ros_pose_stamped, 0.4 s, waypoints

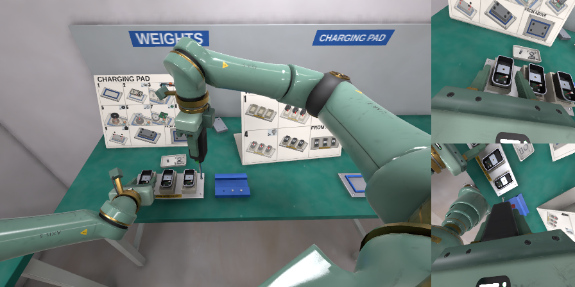R 460 -160 236, -1 -1 -100, 73 -69 0, 42. L 560 7 56, 77 -35 -53, -41 -91 0, 54. Base. Head -29 44. Camera 139 -39 577, 63 -34 -70, -48 -88 0
right_pose: {position: {x: 0.4604, y: -0.1602, z: 0.2356}, orientation: {x: 0.918, y: 0.396, z: -0.007, w: 0.001}}
right_gripper: {position: 0.0419}
left_pose: {position: {x: 0.5596, y: 0.0067, z: 0.0558}, orientation: {x: 0.854, y: -0.185, z: 0.475, w: 0.104}}
left_gripper: {position: 0.0538}
base: {forward: 0.0000, left: 0.0000, turn_left: 0.000}
head: {pan: -0.498, tilt: 0.776}

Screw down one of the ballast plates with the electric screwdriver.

right_pose: {position: {x: 0.5492, y: -0.0359, z: 0.2382}, orientation: {x: 0.918, y: 0.396, z: -0.002, w: 0.001}}
right_gripper: {position: 0.0317}
left_pose: {position: {x: 0.5587, y: 0.0066, z: 0.0559}, orientation: {x: 0.854, y: -0.185, z: 0.475, w: 0.105}}
base: {forward: 0.0000, left: 0.0001, turn_left: 0.000}
head: {pan: -0.497, tilt: 0.776}
